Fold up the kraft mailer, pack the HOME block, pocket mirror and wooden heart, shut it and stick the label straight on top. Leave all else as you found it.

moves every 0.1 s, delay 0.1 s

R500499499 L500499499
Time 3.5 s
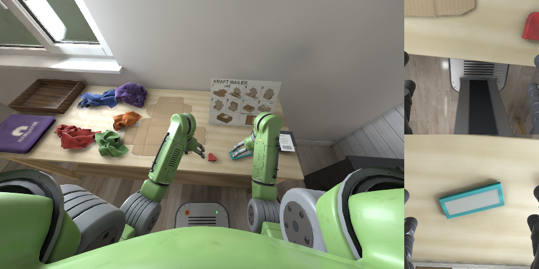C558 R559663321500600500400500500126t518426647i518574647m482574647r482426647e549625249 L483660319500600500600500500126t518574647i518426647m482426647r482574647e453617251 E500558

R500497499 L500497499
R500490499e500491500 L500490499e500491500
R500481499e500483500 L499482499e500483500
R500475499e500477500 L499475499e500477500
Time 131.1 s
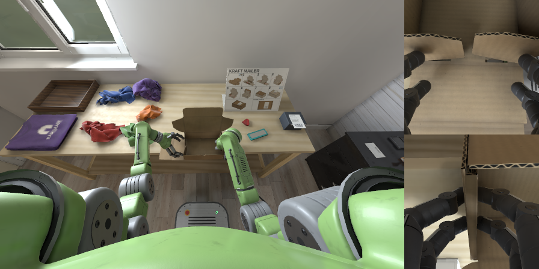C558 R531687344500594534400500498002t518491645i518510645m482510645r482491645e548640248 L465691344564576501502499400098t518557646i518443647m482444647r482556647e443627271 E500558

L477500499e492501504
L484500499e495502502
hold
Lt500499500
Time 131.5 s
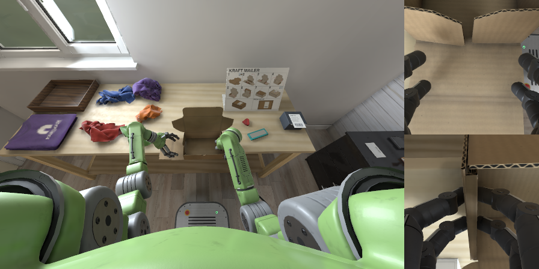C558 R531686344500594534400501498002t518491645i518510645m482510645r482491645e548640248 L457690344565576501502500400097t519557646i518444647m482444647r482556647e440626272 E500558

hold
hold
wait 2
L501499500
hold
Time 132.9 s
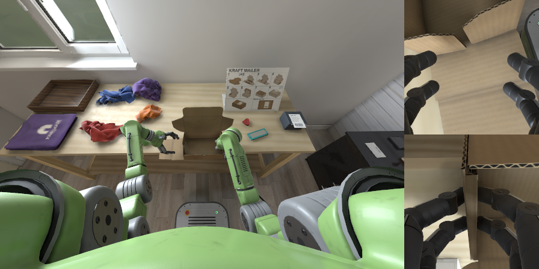C558 R531686344500594534400500498002t518491645i518510646m482510645r482491645e548640248 L455683345562578506474529408071t519544646i518457647m482456647r482544646e441627268 E500558

L496482501522521503500t500503501i500506500m500506500r500494500
L497483500522522503500t500489499i500523496m500523496r500477496
L497483500522522502500t500498500i500503500m500503500r500497500
L496483500522522502500t500498500i500494501m500495501r500505501
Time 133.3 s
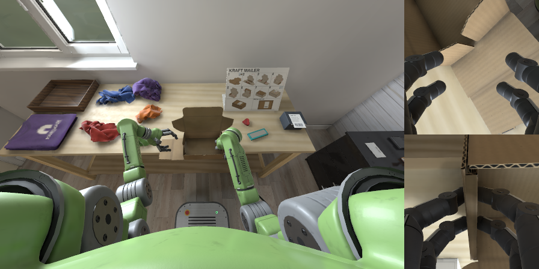C558 R531686344500594534400500498002t518491645i518510645m482510645r482491645e548640248 L454676345562577512446554435059t519541647i518466646m482466646r482534646e442628266 E500558

Rt500530481m500458468 L496483500522522502500m500488502
L497484501521520502500
L502489509513513502500i500498500
L508496517
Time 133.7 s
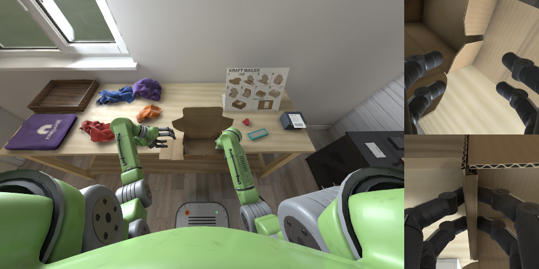C558 R531686344500594534400500498003t518491645i518510645m482510645r482491645e548640248 L452669346565575517430566475062t519539647i518461647m482462647r482538647e441629264 E500558

L511499521
L510500521
L507499522501500500500
L504499522501501500500
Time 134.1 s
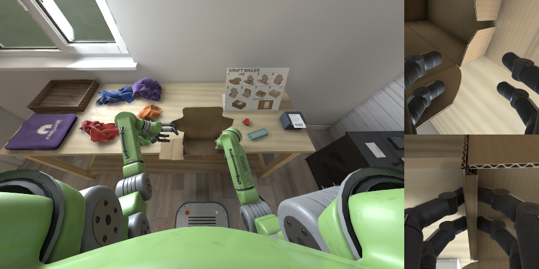C558 R531686344500594534400500498003t518491645i518510645m482510645r482491645e548640248 L456668354565575516428567481062t519539647i518461647m482461647r482538647e440628271 E500558

L503499523500502500500
L502499521500502500500
L500499508501500500500
L498499494
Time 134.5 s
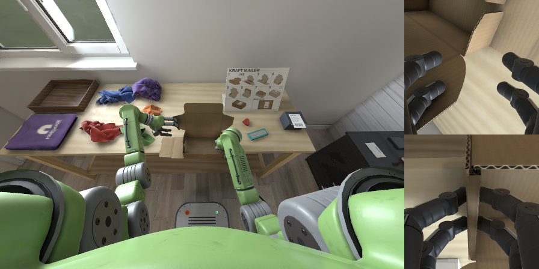C558 R531686344500594534400500499002t518492645i518510646m482509645r482490645e548640248 L457668363565574514428567483062t519539647i518461647m482462647r482538647e439625281 E500558

L497499487500498500500
L497499486500498500500
L497500486500498500500
L496501485t500497500i500503500m500503500r500497500
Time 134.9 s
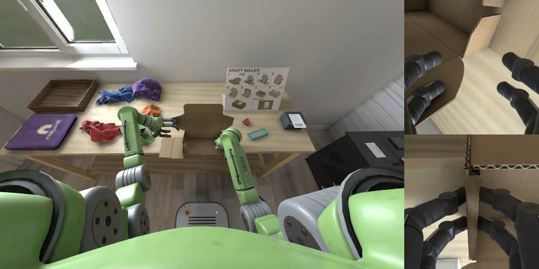C558 R531686344500594534400500499002t518491645i518510646m482509645r482491645e548640248 L456667360565574516428567482062t519539647i518461647m482461647r482538647e439626277 E500558

L488507478500500499500t500491500i500508500m500508500r500492500
L480513470500500497500t500488500i500512500m500512500r500488500
L475516466501501496500t500496499i500506499m500506499r500494499
L475517466501502497500t500485496i500522494m500522494r500478494
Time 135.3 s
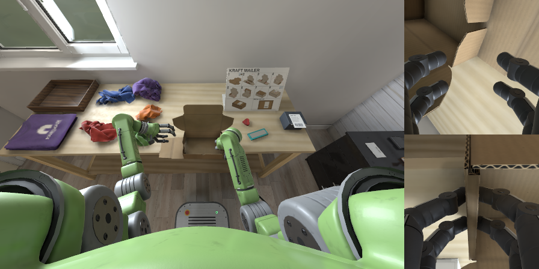C558 R531686344500594534400500499002t518491645i518510646m482509645r482491645e548640248 L451670351566573517430568481048t519532647i518467647m482467647r482532647e439628269 E500558

L475517467501502497500t500497500i500504500m500504500r500497500
L475517467500501497500t500491498i500512497m500512497r500488497
L475517466500501497500t500504502i500494503m500494503r500507503
L475518468500501497500
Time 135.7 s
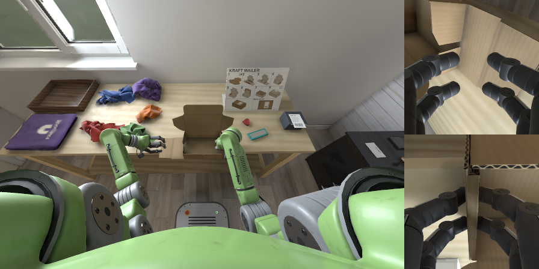C558 R531686344500594534400500498002t518491645i518510646m482509645r482491645e548640248 L440677337570569517433572483028t519523645i518479645m482479645r482521645e438631262 E500558

L474523478501499495500i500493502m500493502r500507502
L475527489501496495500
L484519496501496497500
L495507499
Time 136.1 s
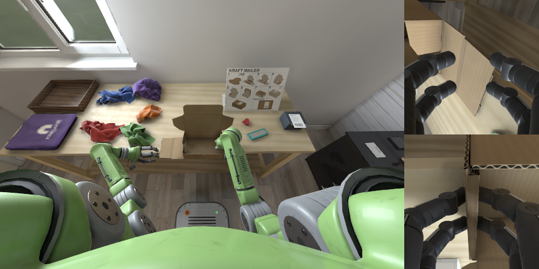C558 R531686344500594534400500498002t518491645i518510646m482509645r482491645e548640249 L429687328575563520439577483035t519526647i518475647m482474647r482525647e434633260 E500558

hold
hold
hold
hold
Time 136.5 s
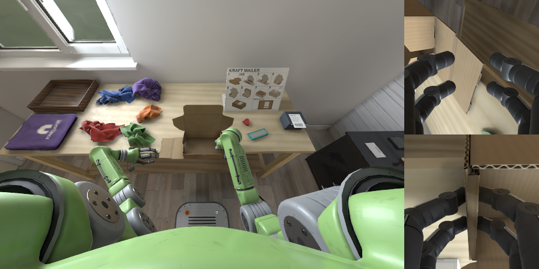C558 R531686344500594534400500498002t518491645i518510646m482509645r482491645e548640248 L427689327575563521439578483036t519526647i518474647m482474647r482526647e433633260 E500558

Re501494498 L488515500501497497500e488496506
Re501493498 L479529499501495494500e478499511
L484530500501496495500
L495527501501498497500
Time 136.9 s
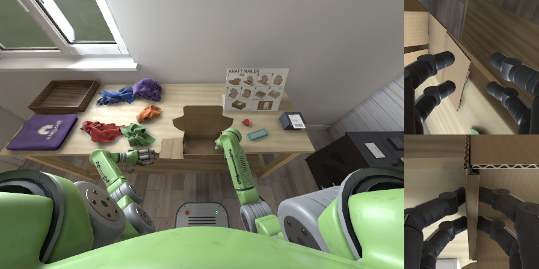C558 R530687344500594534400500498002t518491645i518510646m482509645r482491645e547639248 L423696328577559525444581481036t519526647i518474647m482474647r482526647e428634263 E500558

L501524501502499498500
L503523501
L502524501501499499500
L503523502501500498500
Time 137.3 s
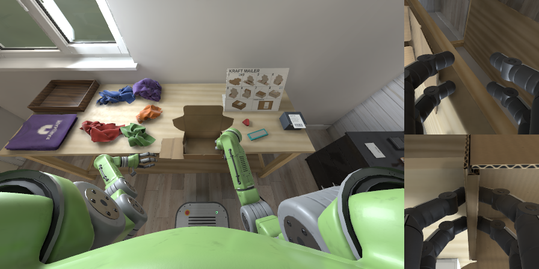C558 R531687344500594534400500498002t518491645i518510646m482509645r482491645e548639248 L422707328579555527448584482036t519526647i518474647m482474647r482526647e423635267 E500558

L510516502
L517509502
L523506501
L523501501
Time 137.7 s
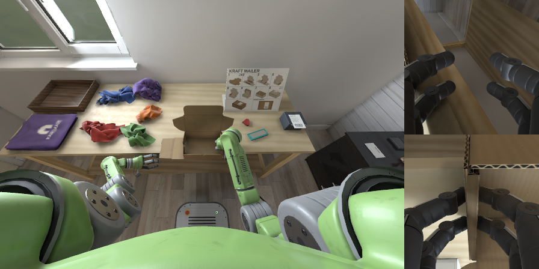C558 R531687344500594534400501499002t518491645i518510646m482509645r482491645e548639248 L426714329581553527450585483036t519526647i518474647m482474647r482526647e422635270 E500558

L516491501500499500500
L509480500
L505473500500501501500
L504472499499502503500
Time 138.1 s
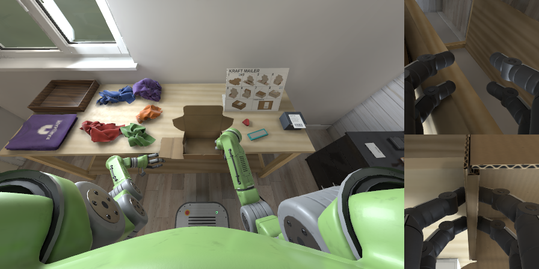C558 R531687344500594534400500498002t518491645i518510646m482509645r482491645e548639248 L433711330580553528450585482036t519526647i518474647m482474647r482526647e429638265 E500558

L503472500499502504500
L503472501499503504500t500502500i500498500m500498500r500502500
L503473504498505505500m500497500
Rt500529482r500541469 L504474508498506507500t500502500i500498500m500496500r500503500
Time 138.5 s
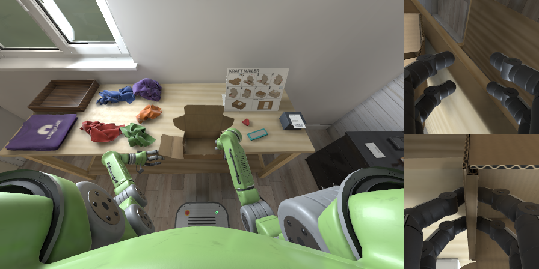C558 R531687344500594534400500499002t518491645i518510646m482509645r482491645e548639248 L434699330577559524444581482037t519527647i518474647m482474647r482526647e434636261 E500558

L506475510498506508500t500503500i500496500m500494500r500504500
L508475511498507507500m500494500
L509476512498508507500i500496500m500494500
L510478512499509507500t500502500i500496500r500502500
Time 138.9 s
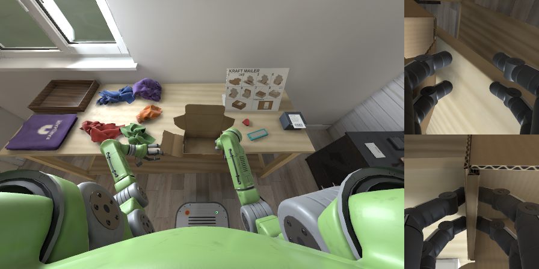C558 R531687344500594534400500499002t519492645i518510646m482508645r482490645e548639248 L436689334572568516434574485043t519530647i518471647m482469647r482530647e436633263 E500558

L512480513499508505500t500504500i500493500m500496500r500504500
L514482515499507504500i500492500m500498500
Rm500460469r500543468 L516484515499506503500i500493500m500499500
L517485514500506502500i500494500m500501500
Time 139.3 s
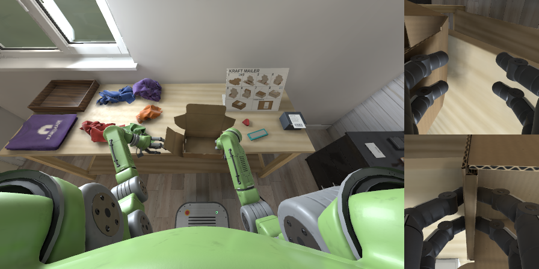C558 R531687344500594534400500499002t519491645i518510645m482508645r482490645e548639248 L441681339567574506426567492051t519533647i518467647m482465646r482533647e436629268 E500558

L520489511500504499500
L524493508500503497500i500497500
L526496505500502496500i500499500
L526498504501501495500
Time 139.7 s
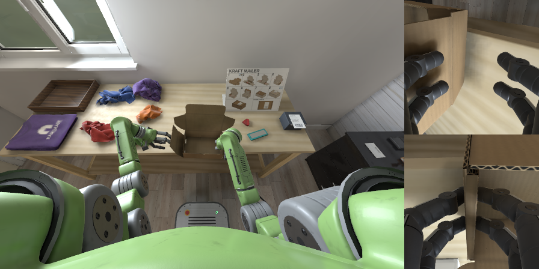C558 R531687344500594534400500499002t519491645i518510645m482508645r482490645e548639248 L449676344567574502426567497055t519534647i518463647m482465646r482534647e437627272 E500558

L526500502501501494500
L525501500500500493500i500501500
L516501499
L506500499
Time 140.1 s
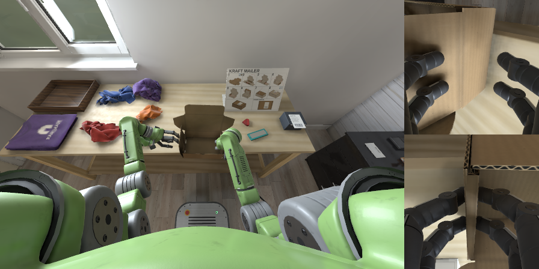C558 R531687344500594534400500499002t519491645i518510646m482508645r482490645e548639248 L460676345573568501432573499055t519534647i518463646m482466646r482534647e440628272 E500558

hold
Li500500501
L503499500501500499500
L513500501501502498500
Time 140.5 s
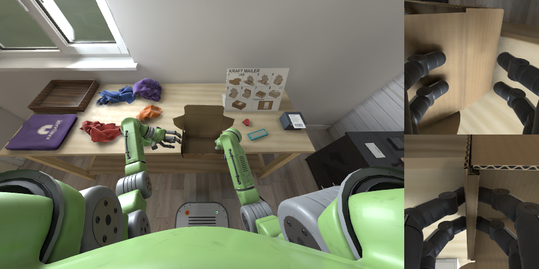C558 R531687344500594534400500498002t519491645i518510646m482508645r482490645e548639248 L461676345574567501433574498053t519534647i518465647m482466646r482534647e440628272 E500558

L523501501500504497500t500501500i500499500m500499500
L523504501
L519507500t500499500i500501500m500501500r500499500
L515507499500500503500t500495499i500505499m500505499r500494499
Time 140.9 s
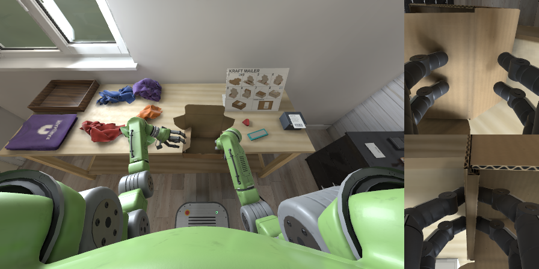C558 R531687344500594534400500499002t519491645i518510646m482508645r482490645e548639248 L469677346577564498436577501051t519535647i518468646m482466646r482534647e442628273 E500558

L513507499500500507500t500492498i500511498m500511498r500489498
L510506499500500513500t499500500i500497501m500500501r500500501
L508506498500500517500t500500501i500499501m500500501r500501501
L506505498501500518500t500501501
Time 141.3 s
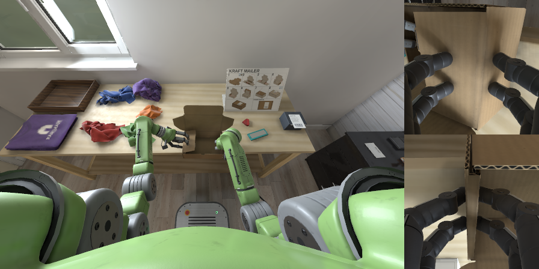C558 R531687344500594534400500498002t519491645i518510646m482508645r482490645e548639248 L473680346568574498426568501043t518530646i518471646m482471646r482529646e444629272 E500558

L505505499501500518500
L505505499500500519500
L504505499500500519500t500497500i500502500m500499501r500497500
L503505499500500518500i500505500m500504500r500494499
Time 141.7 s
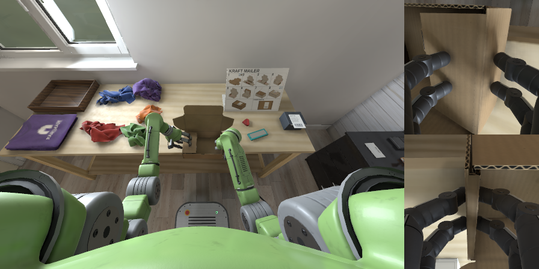C558 R531687344500594534400500498002t519491645i518510646m482508645r482490645e548639248 L474682345546589499411546502044t519530646i518470646m482470646r482530647e448630269 E500558

L502506500500500518500t500494499i500509499m500509499r500490498
L501506500501500518500t500496499i500508498m500509498
L499506500501500518500t500495499i500509498m500509498r500492498
L498506499500500518500
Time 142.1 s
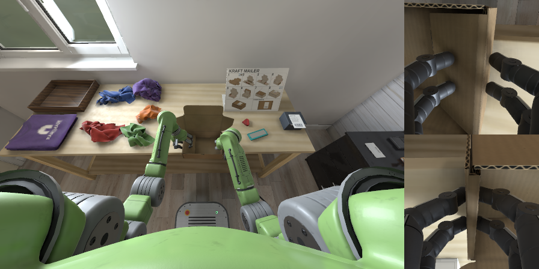C558 R530687344500594534400500498002t519491645i518510646m482508645r482490645e548639248 L474685346521598500402521502034t519525646i518474646m482474646r482523645e452629270 E500558

L497506499500500517500i500506499
L497504499500500512500r500498500
L497503499
L497502499500500502500
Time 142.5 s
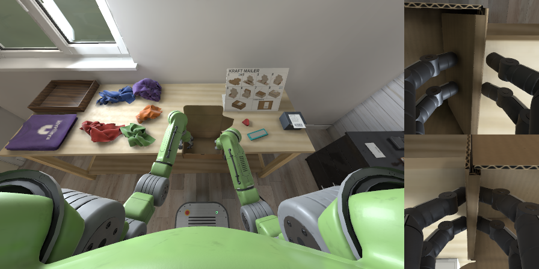C558 R530687344500594534400500498002t519491645i518510646m482508645r482490645e547639248 L472687346502600500400502502028t519522645i518478645m482477645r482518644e455629271 E500558

L497502499
L498502500
hold
hold
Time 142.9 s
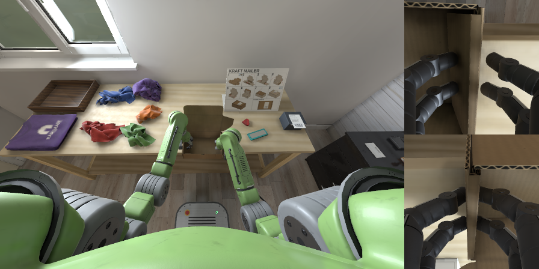C558 R530687344500594534400500498002t519491645i518510646m482508645r482490645e547639248 L472687346501600500400501502028t519522645i518478645m482478645r482518645e456629271 E500558

hold
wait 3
Lt500495499i500507499m500507499r500495499
Lt500494499i500508499m500509499r500494499
L499500499t500494499i500510498m500510498r500493498
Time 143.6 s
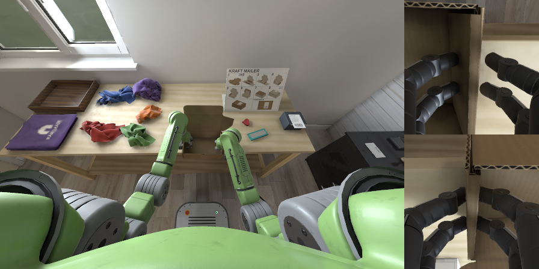C558 R530687344500594534400500498002t519491645i518510646m482508645r482490645e547639248 L472687346500600500400501502023t519520645i518480645m482480645r482516644e455629271 E500558

Lt500494499i500511497m500511497r500492498
Lt500494498i500512496m500512496r500491497
Lt500495499i500513496m500513496r500490497
Rr500543467 Lt500495498i500514495m500514495r500489496
L498500499500500497500t500494498i500515495m500515495r500488496
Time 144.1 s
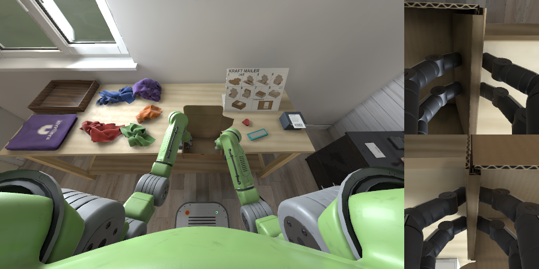C558 R530687344500594534400500498002t519491645i518510646m482508645r482490645e547639248 L472687346501600500400501502015t519514644i518483645m482483645r482513644e455629271 E500558

L498499499500500494500i500516494m500516494r500487495
L498499500500501492500t500493497i500517493m500517493r500486494
L498499500500501492500t500492497i500518492m500519492r500485493
L498499500500500492500t500492496i500520491m500520491r500484492
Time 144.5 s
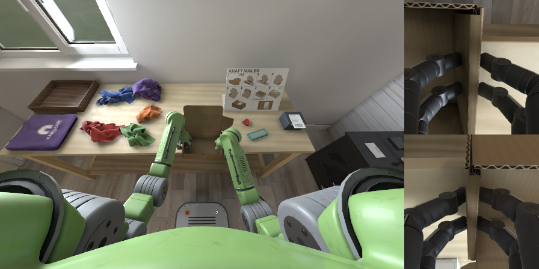C558 R530687344500594534400500498002t519491645i518510646m482509645r482490645e547639248 L472687345507600499400507502014t519513644i518483645m482483645r482513644e454630270 E500558

L498499500500500492500t500491496i500521490m500521490r500483492
Li500523490m500523490r500482492
Lt500491496i500524489m500524489r500482492
L500498499501500499500t500490496i500525488m500525488r500481491
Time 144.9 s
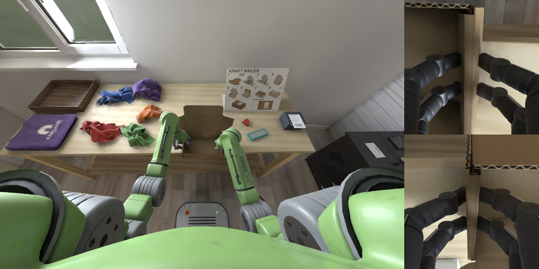C558 R530687344500594534400500498002t519491645i518510646m482509645r482490645e548639248 L472688346516599499401516502013t519512643i518483645m482483645r482512643e453630270 E500558

Lt500489495i500526487m500526487r500480490
L500498500500500499500t500488495i500527486m500527486r500478490
Lt500488494i500528485m500528485r500477489
Lt500487494i500529484m500529484r500476488
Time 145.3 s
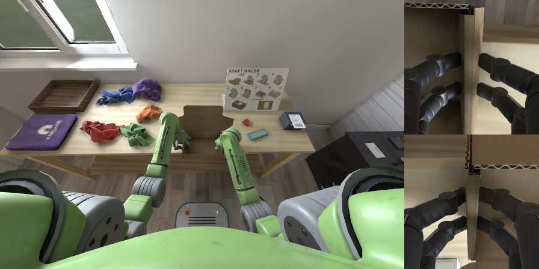C558 R530687344500594534400500498002t519491645i518510646m482509645r482490645e548639248 L472688345517599499401517502012t519512643i518484645m482484645r482512643e453630269 E500558

Lt500486493i500530483m500530483r500475487
hold
Lt500485493i500532482m500532482r500473486
Lt500484492r500473485
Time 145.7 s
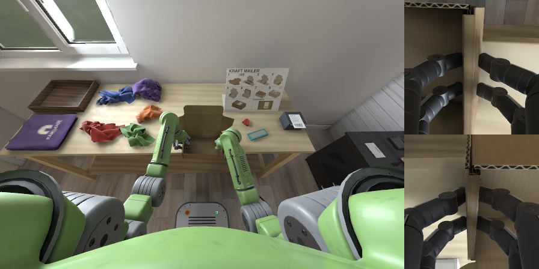C558 R530687344500594534400500498002t519491645i518510646m482508645r482490645e548639248 L472687345517599499401517502009t519512643i518486644m482486644r482511643e453630269 E500558

Li500525486m500525486r500473485
L500499500500500498500t500484492i500526485m500526485r500472484
L500499499500500495500i500527484m500527484r500471483
L499499499500500493500t500483491i500528483m500528483r500471482
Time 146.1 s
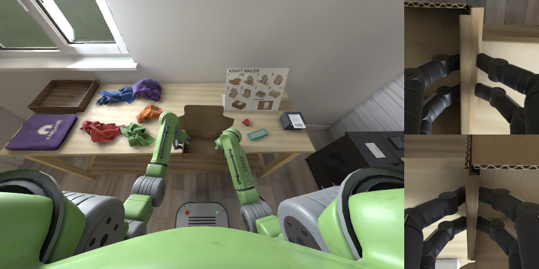C558 R531687344500594534400500499002t519491645i518510646m482508645r482490645e548639248 L472687346518598499402518501003t519510642i518490643m482490643r482509642e453630269 E500558

L499499500500501492500t500482490i500530481m500530481r500470481
L499499500500501492500
L500499500500500491500t500482490i500532479m500532479r500468480
L500499499500500492500t500481489i500534476m500534477r500468478
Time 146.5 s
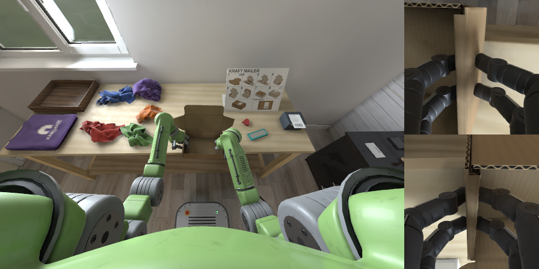C558 R531687344500594534400500499002t519491645i518510646m482508645r482490645e548639248 L471687346528596499404528502003t519509642i518489643m482489643r482509642e451630269 E500558

hold
hold
hold
L502499499500500508500t500484491i500532478m500532478r500471482
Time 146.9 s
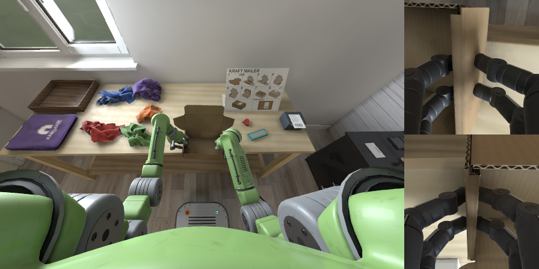C558 R531687344500594534400500499002t519491645i518510646m482508645r482490645e548639248 L471687346533594499406533502003t519508642i518489644m482489644r482509642e450630269 E500558

L503500499500500518500t500490495i500525485m500525485r500478488
L504500499500501522500t500493497i500520489m500520489r500483492
L504501500501501521500t500495498i500516492m500515492r500486494
L503503500501500515500t500496499i500512495m500512495r500488495
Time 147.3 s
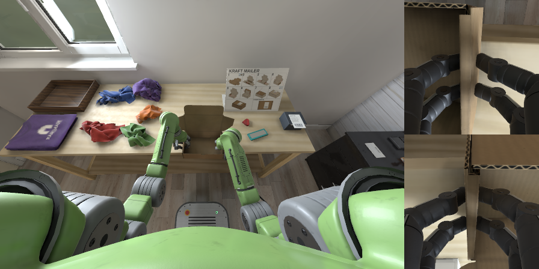C558 R531687344500594534400500499002t519491645i518510646m482508645r482490645e548639248 L472687345512599499401512502004t519510643i518490643m482490643r482509643e453629270 E500558

L501504499500500507500t500496498i500509496m500509496r500489495
L500505499500500503500t500496499i500507498m500506498r500490496
L500507499500500502500t500497498i500505498m500505498
Lt500497499
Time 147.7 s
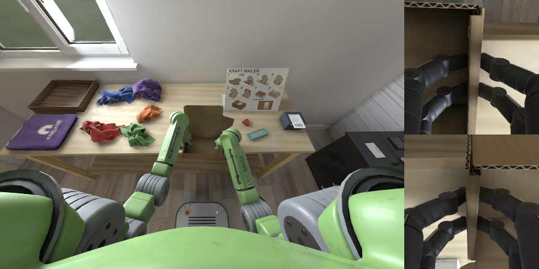C558 R530687344500594534400500499002t519491645i518510646m482508645r482490645e547639248 L472688346498600500400498502005t519511643i518491643m482490643r482511643e456629271 E500558

Lt500498499i500504499m500504499r500491496
hold
Li500504499m500504499r500492497
Lm500504499
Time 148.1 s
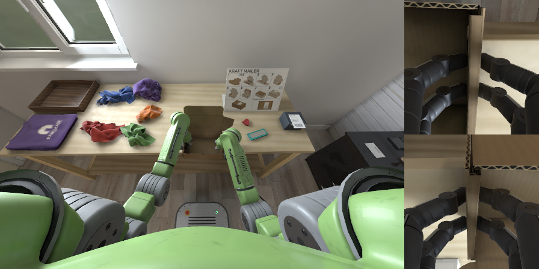C558 R530687344500594534400500499002t519491645i518510646m482508645r482490645e548639249 L472688346497600501400497502006t519512643i518490643m482490643r482511643e456629271 E500558

Li500504499
Lt500499499i500503499m500503499r500494498
Rt499528483r500543466 Lt500499500i500501500m500501500r500498500
L500503498t500501500i500499500m500499500r500501500
L499493498499501499500t500501500r500501500
L498482498t500501500i500499500m500499500
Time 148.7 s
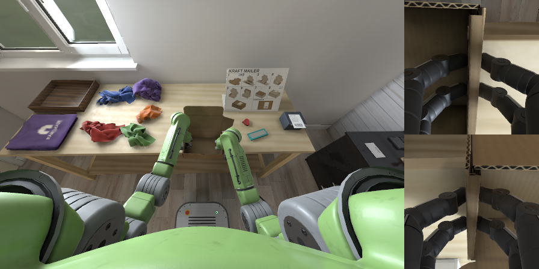C558 R531687344500594534400500499003t518491645i518510646m482508645r482490645e548639248 L472689346497600501400497502007t519512643i518489643m482489643r482512643e456629271 E500558

L498474500500500498500
L497473500
L492477499499500498500
L487481500i500502499
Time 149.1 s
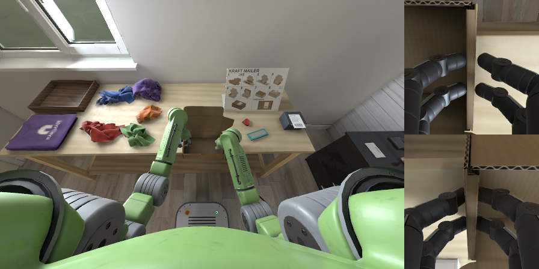C558 R530687344500594534400500498003t518491645i518510645m482509645r482490645e547639248 L471680346499600500400499502011t519513643i518486644m482487644r482512643e455627271 E500558

L490492500t500503501i500498501m500498501r500503501
L496503499t500505502i500495502m500495502r500505502
L500508499t500505503i500494503m500494503r500506503
L501508500t500504502i500495502m500495502r500505502
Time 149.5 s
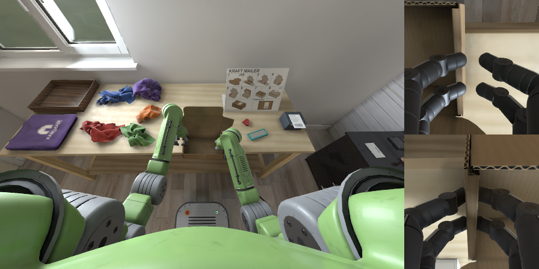C558 R531687344500594534400500498003t518491645i518510645m482509645r482490645e548639248 L468676346500600499400500502014t519516644i518486644m482486644r482514644e455625271 E500558

L501508500
L500509499i500497501m500497501r500502501
L499509499i500496502m500496502
L499509499i500495503m500495503
